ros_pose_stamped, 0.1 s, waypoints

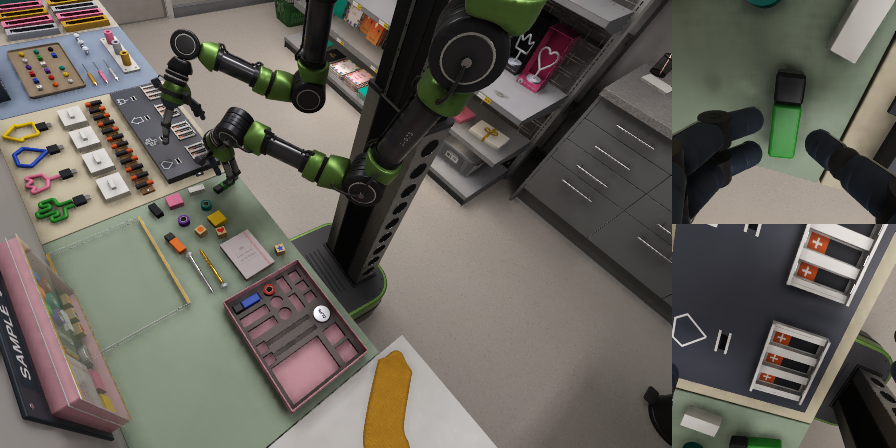R 422 -361 958, 0 0 -100, -87 -50 0, 126, tips 0 -75 146, 12 74 147, -12 74 147. L 380 -176 905, 0 0 -100, 33 -94 0, 25, tips 0 22 145, 12 -21 147, -12 -20 146. Base. Camera 612 554 1730, -43 -41 -80, -83 54 16
right_pose: {position: {x: 0.4217, y: -0.3609, z: 0.9578}, orientation: {x: 0.866, y: -0.500, z: -0.001, w: 0.001}}
right_gripper: {position: 0.1261}
right_thumb: {thumb_x: 0.0000, thumb_y: -0.0750, thumb_z: 0.1455}
right_index: {index_x: 0.0115, index_y: 0.0737, index_z: 0.1467}
right_middle: {middle_x: -0.0115, middle_y: 0.0737, middle_z: 0.1467}
left_pose: {position: {x: 0.3795, y: -0.1760, z: 0.9047}, orientation: {x: -0.986, y: -0.167, z: -0.001, w: 0.001}}
left_gripper: {position: 0.0253}
left_thumb: {thumb_x: 0.0000, thumb_y: 0.0218, thumb_z: 0.1454}
left_index: {index_x: 0.0115, index_y: -0.0209, index_z: 0.1470}
left_middle: {middle_x: -0.0115, middle_y: -0.0204, middle_z: 0.1465}
base: {forward: 0.0000, left: 0.0000, turn_left: 0.000}

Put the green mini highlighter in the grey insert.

right_pose: {position: {x: 0.4218, y: -0.3610, z: 0.9577}, orientation: {x: 0.867, y: -0.498, z: -0.001, w: 0.002}}
right_thumb: {thumb_x: 0.0000, thumb_y: -0.0748, thumb_z: 0.1456}
right_index: {index_x: 0.0115, index_y: 0.0736, index_z: 0.1468}
right_middle: {middle_x: -0.0115, middle_y: 0.0736, middle_z: 0.1468}
left_pose: {position: {x: 0.3804, y: -0.1770, z: 0.8905}, orientation: {x: -0.986, y: -0.164, z: -0.001, w: -0.001}}
left_gripper: {position: 0.0314}
left_thumb: {thumb_x: 0.0000, thumb_y: 0.0248, thumb_z: 0.1454}
left_index: {index_x: 0.0115, index_y: -0.0239, index_z: 0.1470}
left_middle: {middle_x: -0.0115, middle_y: -0.0244, middle_z: 0.1465}
base: {forward: 0.0002, left: -0.0002, turn_left: 0.000}
